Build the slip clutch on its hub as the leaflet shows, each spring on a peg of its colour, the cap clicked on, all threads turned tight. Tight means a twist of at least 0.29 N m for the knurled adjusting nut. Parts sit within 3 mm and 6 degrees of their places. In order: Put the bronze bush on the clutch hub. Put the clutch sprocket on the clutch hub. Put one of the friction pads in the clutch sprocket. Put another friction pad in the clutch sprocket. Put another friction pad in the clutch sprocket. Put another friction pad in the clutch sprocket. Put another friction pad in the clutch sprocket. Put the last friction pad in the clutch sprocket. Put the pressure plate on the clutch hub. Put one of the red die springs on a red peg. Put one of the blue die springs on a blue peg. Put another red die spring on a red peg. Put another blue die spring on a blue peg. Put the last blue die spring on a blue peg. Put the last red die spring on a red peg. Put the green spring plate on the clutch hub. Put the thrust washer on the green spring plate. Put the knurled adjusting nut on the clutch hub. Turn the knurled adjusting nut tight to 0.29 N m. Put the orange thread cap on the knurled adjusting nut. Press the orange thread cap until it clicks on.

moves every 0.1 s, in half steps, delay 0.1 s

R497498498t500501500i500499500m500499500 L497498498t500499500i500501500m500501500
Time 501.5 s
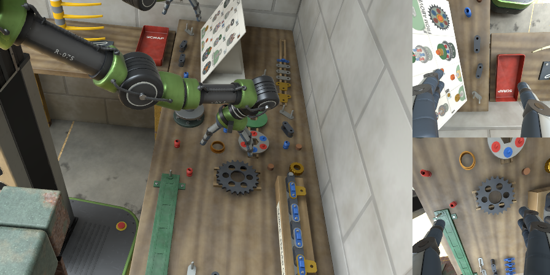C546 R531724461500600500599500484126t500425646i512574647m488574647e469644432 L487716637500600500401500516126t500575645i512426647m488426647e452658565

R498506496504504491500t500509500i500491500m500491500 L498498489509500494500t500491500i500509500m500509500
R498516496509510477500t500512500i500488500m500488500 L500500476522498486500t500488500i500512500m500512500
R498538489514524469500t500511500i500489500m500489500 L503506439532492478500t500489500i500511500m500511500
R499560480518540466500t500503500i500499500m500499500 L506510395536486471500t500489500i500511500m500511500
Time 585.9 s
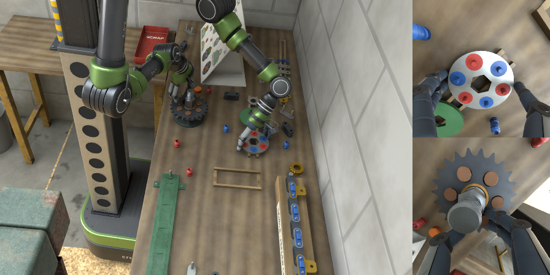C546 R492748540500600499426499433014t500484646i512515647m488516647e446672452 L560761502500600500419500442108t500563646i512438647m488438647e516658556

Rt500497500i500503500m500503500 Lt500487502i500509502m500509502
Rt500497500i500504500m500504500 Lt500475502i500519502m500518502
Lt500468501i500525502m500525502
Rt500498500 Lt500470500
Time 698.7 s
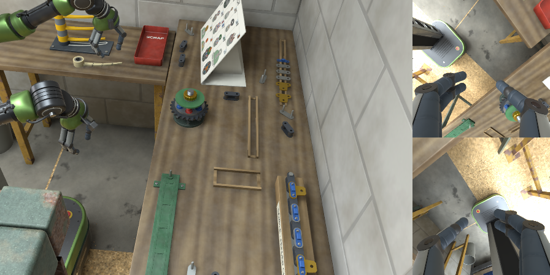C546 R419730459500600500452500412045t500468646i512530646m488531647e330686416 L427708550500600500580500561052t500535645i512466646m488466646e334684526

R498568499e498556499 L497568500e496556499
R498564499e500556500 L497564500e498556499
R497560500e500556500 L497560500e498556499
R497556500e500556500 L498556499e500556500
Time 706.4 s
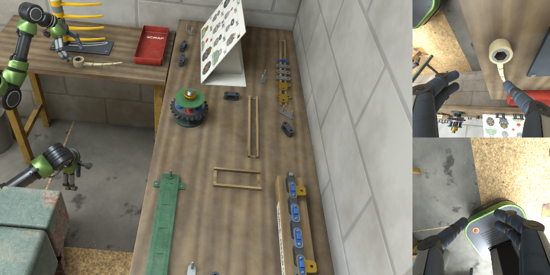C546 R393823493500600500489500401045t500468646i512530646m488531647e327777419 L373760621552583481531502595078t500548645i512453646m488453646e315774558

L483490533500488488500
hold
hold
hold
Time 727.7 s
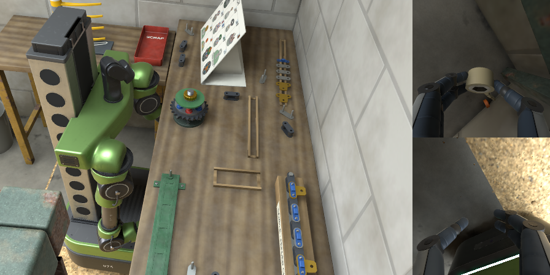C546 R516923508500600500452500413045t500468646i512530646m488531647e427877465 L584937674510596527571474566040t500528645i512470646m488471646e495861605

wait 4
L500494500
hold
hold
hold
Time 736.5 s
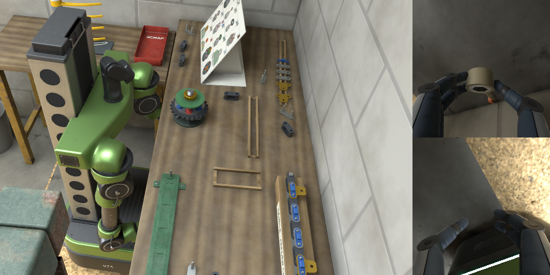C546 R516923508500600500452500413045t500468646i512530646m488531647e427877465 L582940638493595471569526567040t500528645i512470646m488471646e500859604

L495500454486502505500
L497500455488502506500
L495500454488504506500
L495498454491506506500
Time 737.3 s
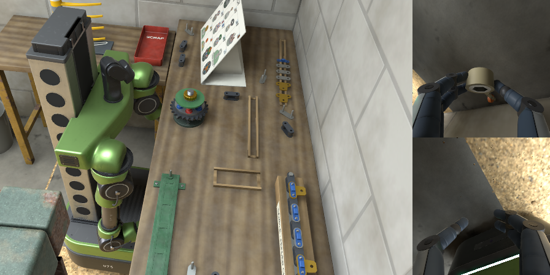C546 R516923508500600500452500413045t500468646i512530646m488531647e427877465 L581941622485590459571538560040t500528645i512470646m488471646e501860600

L495494454495510506500
L497494455495510506500
L496494459496508505500
L496496472498506503500
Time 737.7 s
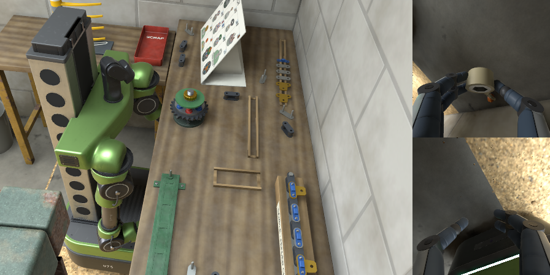C546 R516923508500600500452500413045t500468646i512530646m488531647e427877465 L580940615480588458572542555040t500528645i512470646m488471646e501860598

hold
hold
hold
L500496500
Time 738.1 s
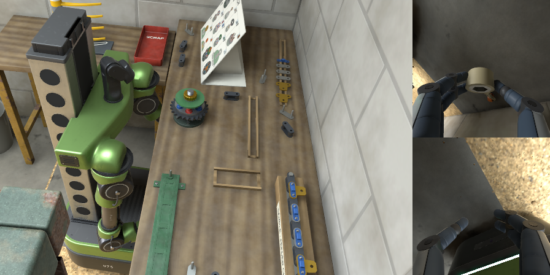C546 R516923508500600500452500413045t500468646i512530646m488531647e427877465 L580940612478588458573544553040t500528645i512470646m488471646e501860597

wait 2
L494498485495498504500
L488502469490498507500
L481506456486498509500
L477506450483500510500
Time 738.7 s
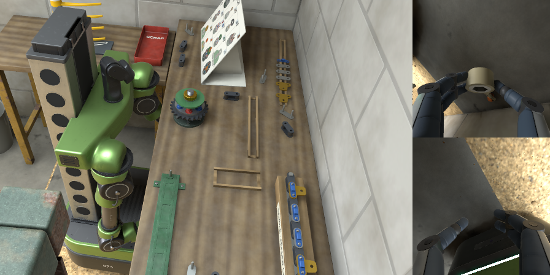C546 R516923508500600500452500413045t500468646i512530646m488531647e427877465 L579940609476586455571547552040t500528645i512470646m488471646e501860597

L476506449483500510500
L477506448484502508500
L477504448487504508500
L477504448490506507500
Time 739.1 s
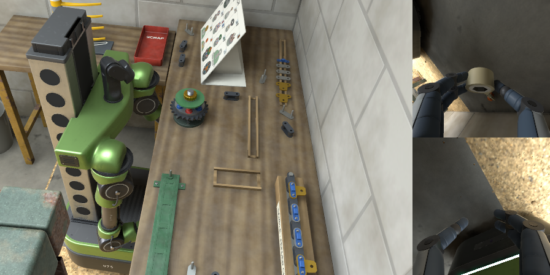C546 R516923508500600500452500413045t500468646i512530646m488531647e427877465 L575942602472581448569554548040t500528645i512470646m488471646e501861596

L476502449491508506500
L474502448491508506500
L471504448491508506500
L470504450490506507500
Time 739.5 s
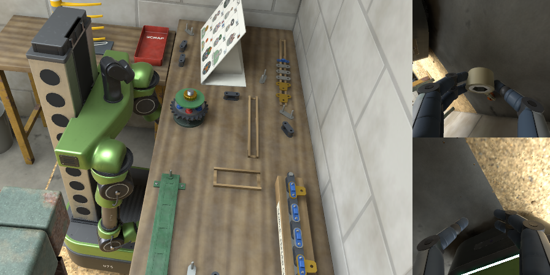C546 R516923508500600500452500413045t500468646i512530646m488531647e427877465 L571943592467576444569560541040t500528645i512470646m488471646e498863592

L468504453490506507500
L468506453490506507500
L467506455490506507500
L467506455488504506500
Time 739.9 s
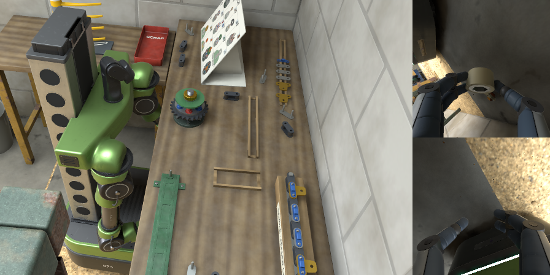C546 R516923508500600500452500413045t500468646i512530646m488531647e427877465 L565944584462572442567565536040t500528645i512470646m488471646e495865590

L464508455489504504500
L461508455489504504500
L463508457492506504500
L461508458492506504500
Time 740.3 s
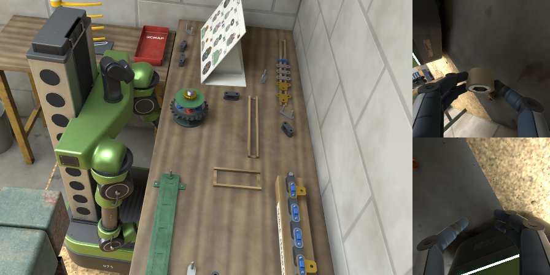C546 R516923508500600500452500413045t500468646i512530646m488531647e427877465 L560945577458567439566569530040t500528645i512470646m488471646e491868587

L461508458491506506500
L459508459489506504500
L459508461490504507500
L459508461490504507500
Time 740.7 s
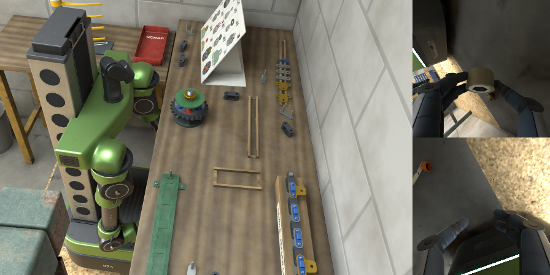C546 R516923508500600500452500413045t500468646i512530646m488531647e427877465 L554947571455563437565571525040t500528645i512470646m488471646e488869586

L459508464488504509500
L462508467490504507500
L467508470490502507500
L472506477492502507500
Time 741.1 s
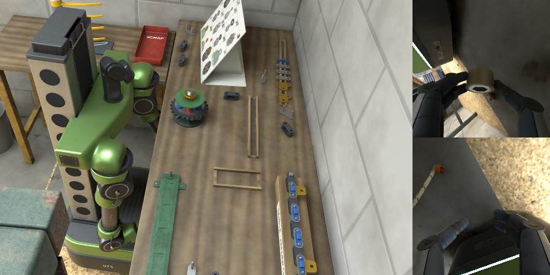C546 R516923508500600500452500413045t500468646i512530646m488531647e427877465 L547948564450557434562576519040t500528645i512470646m488471646e484871584

L484502485
hold
L497498498
hold
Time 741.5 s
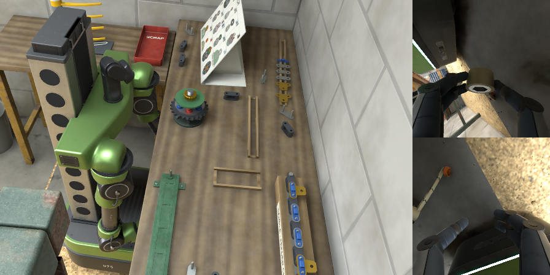C546 R516923508500600500452500413045t500468646i512530646m488531647e427877465 L544949561449554433561578516040t500528645i512470646m488471646e483871584

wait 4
L500500500
hold
hold
hold
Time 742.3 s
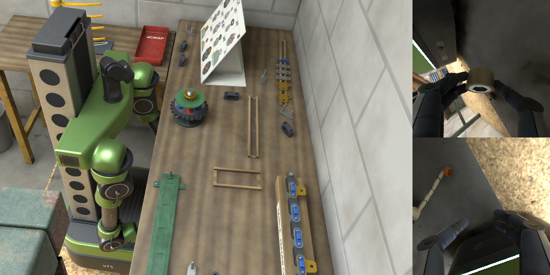C546 R516923508500600500452500413045t500468646i512530646m488531647e427877465 L544949561449554433561578516040t500528645i512470646m488471646e483871584

Rt500498500i500503500m500502500 L512494511
L523488522
L525470539
L519452554501500498500
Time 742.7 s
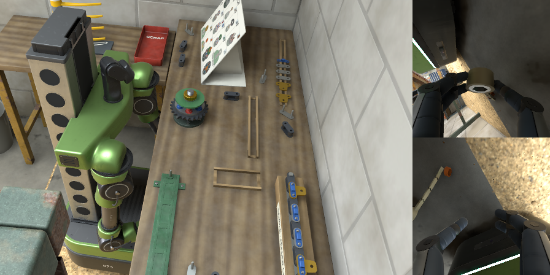C546 R516923508500600500452500413049t500466646i512533646m488532647e427877465 L546948564449554433561578516040t500528645i512470646m488471646e486870585

L507428570508496499500
R503500500 L495412579518488499500
R520504500500496500500 L477410570535476497500
R542510501500492500500 L462416557552462494500
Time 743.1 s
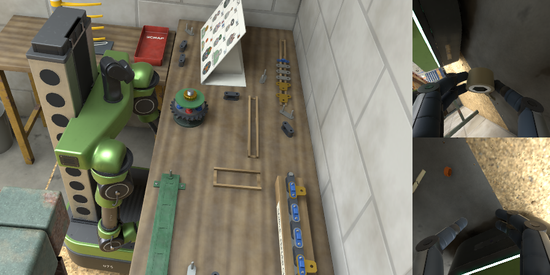C546 R517923508500600500452500412049t500466646i512533646m488533647e427877465 L547936576453560435560575526040t500528645i512470646m488471646e480872586

R569516502500486500500 L451424541562450491500
R590522503500482500500 L448430533564442488500
R606526502500480500500 L447432530559438485500
R611532506500478500500 L446434529556434482500
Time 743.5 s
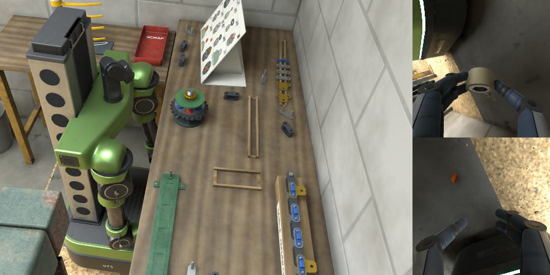C546 R530926508500600500460499408049t500466646i512533646m488533647e440877469 L539925583475583450550556566040t500528645i512470646m488471646e461877581

R608544509501478498500 L446436529550432480500
R602556511501478498500 L447438527545432477500
R588570513501482498500 L452442527536434475500
R572578517500484500500 L458448523529440474500
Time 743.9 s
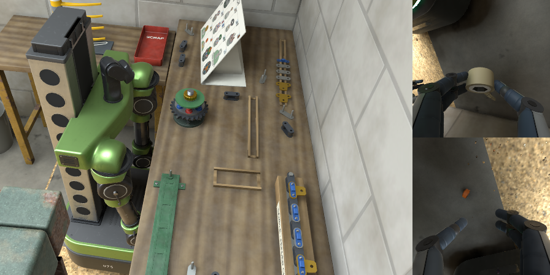C546 R547935510500600500471500404049t500466646i512533646m488533647e458875473 L531915588502595469524529592040t500528645i512470646m488471646e443877577

R558580519500486500500 L466460519522452477500
R547578521501488498500 L474470515516464482500
R537568518501490498500 L484482508
R528554513501492498500 L492490504504490495500
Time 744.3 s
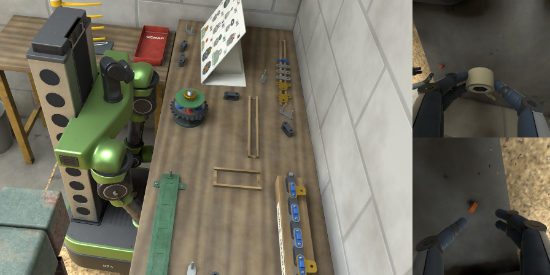C546 R556948513499600500478500402049t500466646i512533646m488533647e471871476 L527910591519597482504517598040t500528645i512470646m488471646e433876577

R517534508
hold
hold
hold
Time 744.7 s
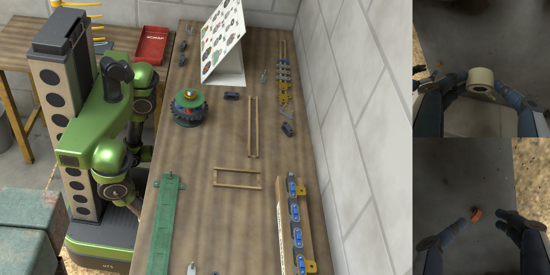C546 R558952514500600500480500402049t500466646i512533646m488533647e475870478 L527910591519597483503517598040t500528645i512470646m488471646e433876577

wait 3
R501498498
hold
hold
R501516498
R502532497
R502548497498500499500
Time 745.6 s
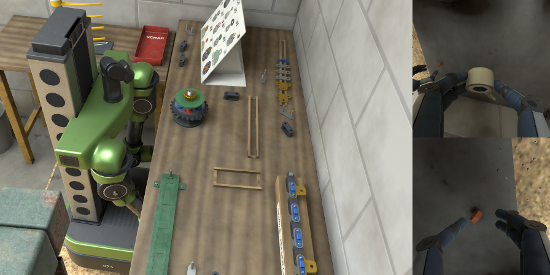C546 R558955514500600500480500402049t500466646i512533646m488533647e476869478 L527910591519597483503517598040t500528645i512470646m488471646e433876577

R502552497
R498544496
R493534492
R490516490
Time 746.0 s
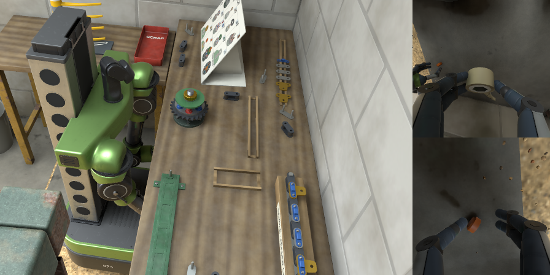C546 R558962513500600500480500402049t500466646i512533646m488533647e480867478 L527910591519597483503517598040t500528645i512470646m488471646e433876577

R487502490
R484494491
R486488489
R484490488
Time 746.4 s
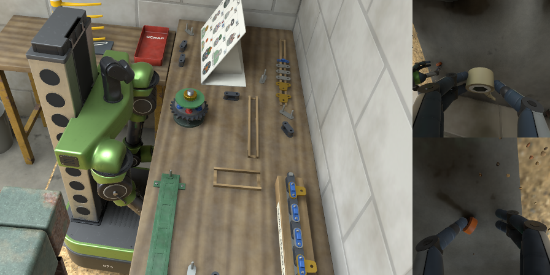C546 R556962512500600500480500402049t500466646i512533646m488533647e476869477 L527910591519597483503517598040t500528645i512470646m488471646e433876577

R486488489
R486488489
R486486492
R487480500
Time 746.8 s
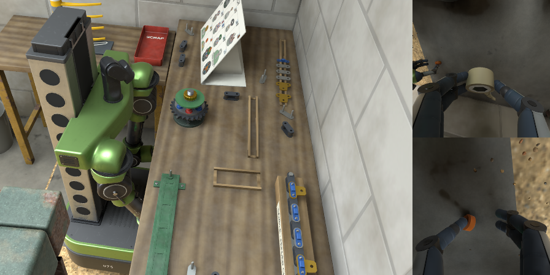C546 R553961510500600500480500402049t500466646i512533646m488533647e472871476 L527910591519597483503517598040t500528645i512470646m488471646e433876577

R488478513
R486482525
R488490533
R490498527
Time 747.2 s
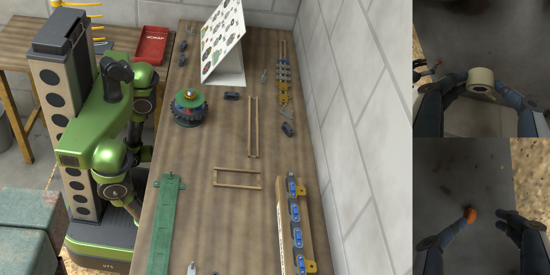C546 R551958513500600500480500402049t500466646i512533646m488533647e469872476 L527910591519597483503517598040t500528645i512470646m488471646e433876577

hold
hold
R498498503
R499498502
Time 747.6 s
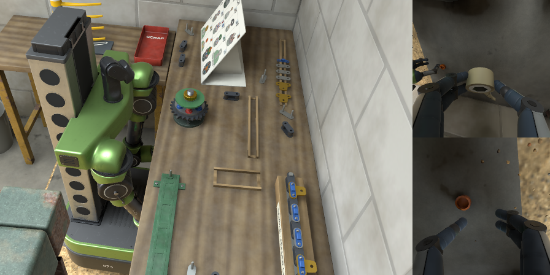C546 R551958515500600499480500402049t500466646i512533646m488533647e469872477 L527910591519597483503517598040t500528645i512470646m488471646e433876577

hold
hold
R508500506500512500500t500504500i500496500m500496500
R518502513501524498500t500506499
R524504521501536498500t500503500i500497500m500497500
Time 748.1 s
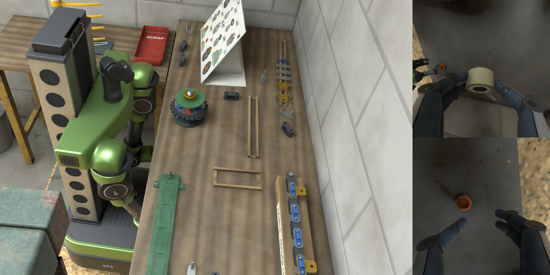C546 R552958516500600500475500403044t500469646i512531646m488530647e469872477 L527910591519597483503517598040t500528645i512470646m488471646e433876577

R528504523503542500500t500507498i500495499m500495499
R529506524502544501500t500499500i500499500m500499500
R531506526500544500500
R526510525500540500500t500497501
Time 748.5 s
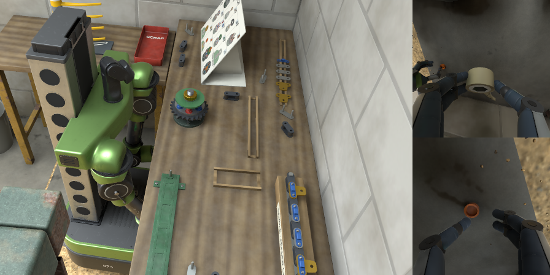C546 R556959520500600500453500412040t500471645i512528646m488528646e472870480 L527910591519597483503517598040t500528645i512470646m488471646e433876577

R524516521501534498500m500501500
R516522515501524498500
R508526506
R503528502
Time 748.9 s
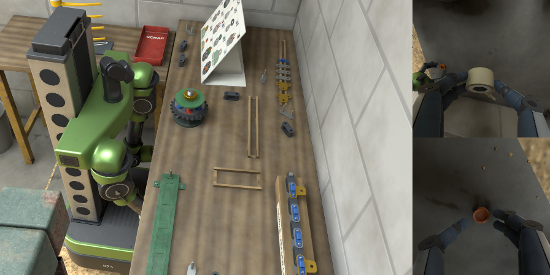C546 R559963522500600500440500420041t500470646i512528646m488529646e476868482 L527910591519597483503517598040t500528645i512470646m488471646e433876577

R500526500
R500518500
R500508500
hold
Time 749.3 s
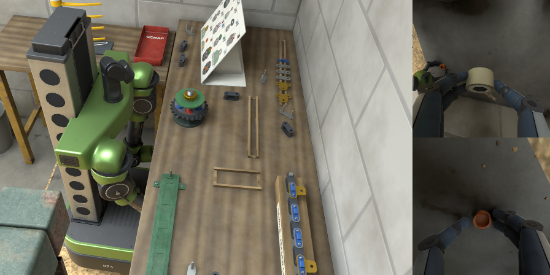C546 R559966522500600500439500420041t500470646i512528646m488529646e478867483 L527910591519597483503517598040t500528645i512470646m488471646e433876577

hold
hold
R500500500t500505500i500496500m500495500
R501502498
Rt500505500i500496500
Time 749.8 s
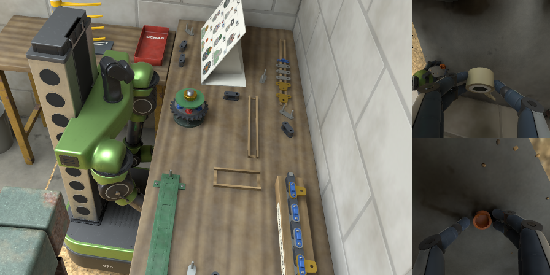C546 R559967522500600501440500420035t500473646i512526646m488526646e479867483 L527910591519597483503517598040t500528645i512470646m488471646e433876577

Rt500505500i500496500m500495500
Rt500505500i500496500
Rt500505500i500496500m500495500
Rt500501500i500496500m500500501
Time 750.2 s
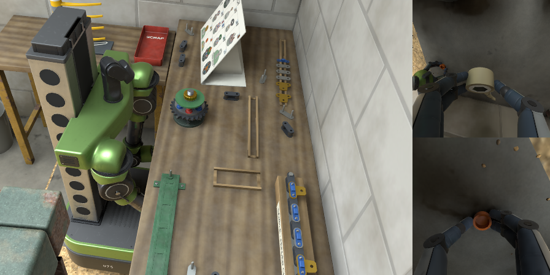C546 R560967522500600500440500420027t500478646i512522646m488522647e479867483 L527910591519597483503517598040t500528645i512470646m488471646e433876577

Ri500496500
Rt500504499i500499500m500497499
Rt500511496i500495498m500493497
R500490500t500515494i500492497m500489496
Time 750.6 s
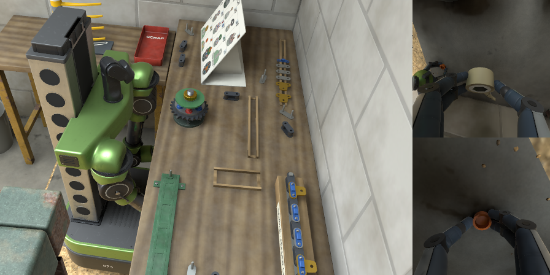C546 R560967522500600500440500420025t500479645i512521647m488521647e479867483 L527910591519597483503517598040t500528645i512470646m488471646e433876577

R500474500i500491497
R500456500t500512496i500490497m500489497
R497440500
R490424493500498500500
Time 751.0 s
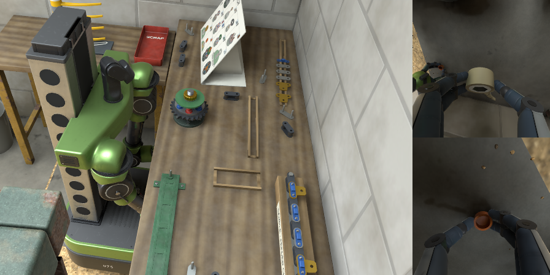C546 R560961522500600501440501420023t500481644i512521646m488521646e475869482 L527910591519597483503517598040t500528645i512470646m488471646e433876577

R478410486500496500500
R465398476500494500500t500513495i500489496m500487496
R456394469499492502500
R447394465499490502500
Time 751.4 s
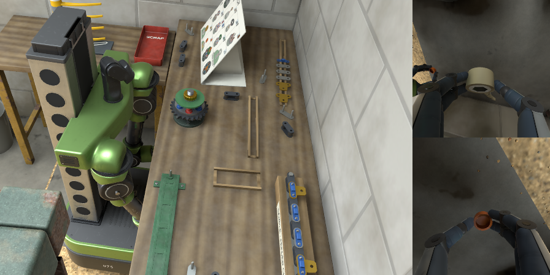C546 R555946519500600501442501419023t500481644i512520646m488521646e464873478 L527910591519597483503517598040t500528645i512470646m488471646e433876577

R442396461499488502500t500513496
R431404463499488502500
R419414464499490502500
R403432469499490502500
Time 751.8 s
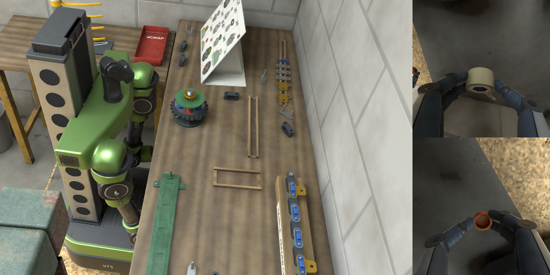C546 R545930513500600500447500415023t500480645i512520646m488521646e453876473 L527910591519597483503517598040t500528645i512470646m488471646e433876577

R392452474500492500500
R386470479
R389482484500494500500
R402488487
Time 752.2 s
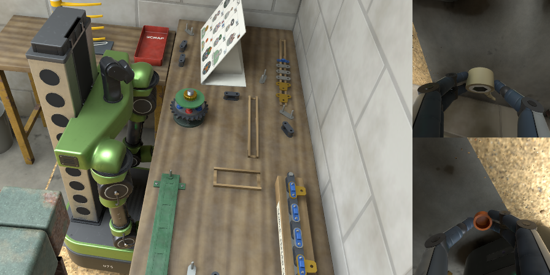C546 R527924509501600500450500413023t500480645i512520646m488521646e436877468 L527910591519597483503517598040t500528645i512470646m488471646e433876577

R423492489499496502500
R448494493
R471496496
hold
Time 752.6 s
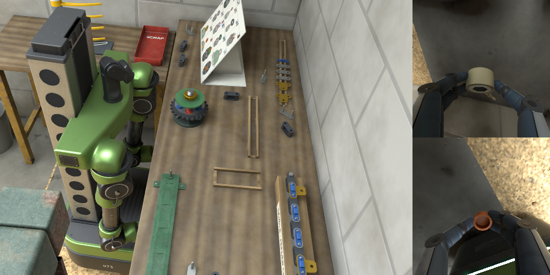C546 R517923508500600500452500412023t500480645i512520646m488521646e427877465 L527910591519597483503517598040t500528645i512470646m488471646e433876577

hold
hold
hold
B497498500
B490494500
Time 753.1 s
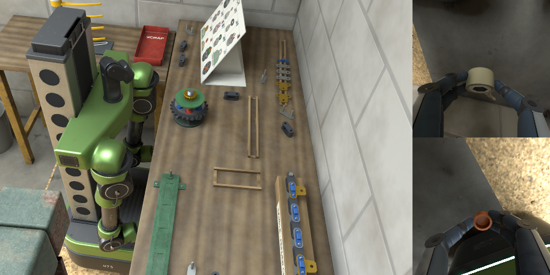C546 R516923508500600499452499412023t500480645i512520646m488521646e427877465 L527910591519597483503517598040t500528645i512470646m488471646e432876577

B479487501
B468481500
B458474499
B452468500
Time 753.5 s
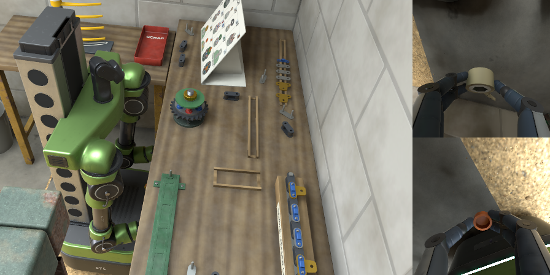C546 R503923502500600499452499412023t500480645i512520646m488521646e414877459 L514910586519597482503517598040t500528645i512470646m488471646e420876572

B448466502
L499498502 B444467503
B443468503
B444468502
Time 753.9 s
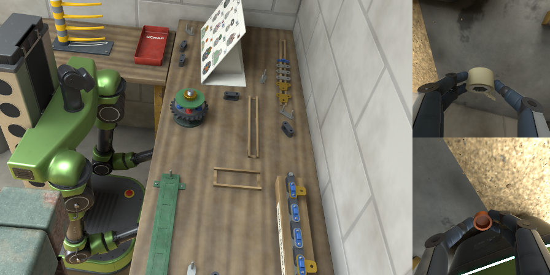C546 R479923491500600499452499412023t500480645i512520646m488521646e390877447 L489910574519597483503517598040t500528645i512470646m488471646e395876560

B448470501
B454473501
B463478501
B472483501
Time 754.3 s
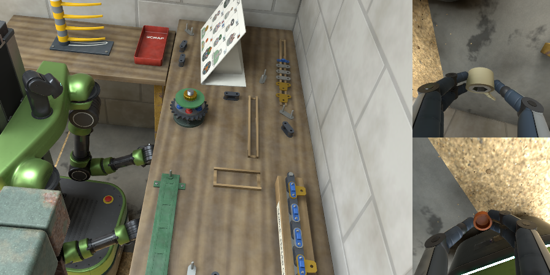C546 R458923482500600500453500412023t500480645i512520646m488521646e369877438 L468909565520597483502517599040t500528645i512470646m488471646e374876550

B483490501
B492496502
B492498506
B482495516
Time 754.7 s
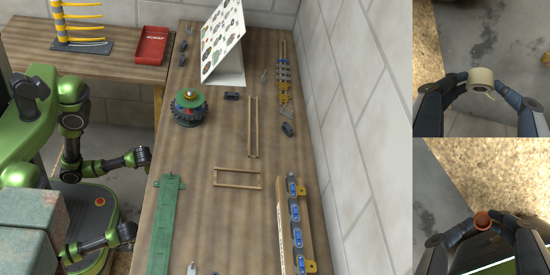C546 R453923480500600499453499412023t500480645i512520646m488521646e364877436 L462910564520597483501517599040t500528645i512470646m488471646e368876548

B468490527
R497496500 B456486538
B447483545
B442480551
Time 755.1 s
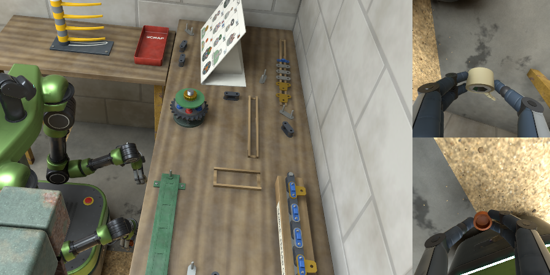C546 R437923486500600499462499407023t500480645i512520646m488521646e353877432 L437910570521597485492517598040t500528645i512470646m488471646e346876545

B439479554
B438479555
B440480553
B445482549
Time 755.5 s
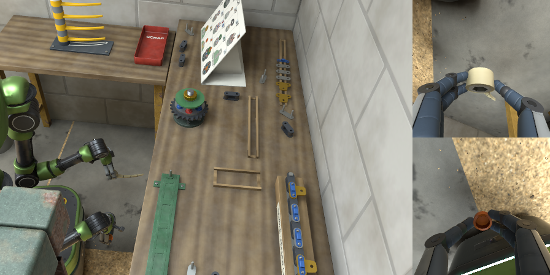C546 R411923491500600499477499403023t500480645i512520646m488521646e337877425 L399910574524597488476517596040t500528645i512470646m488471646e312876535

B453484542
B462488534
B473492524
R500500500501500502500 B486496513
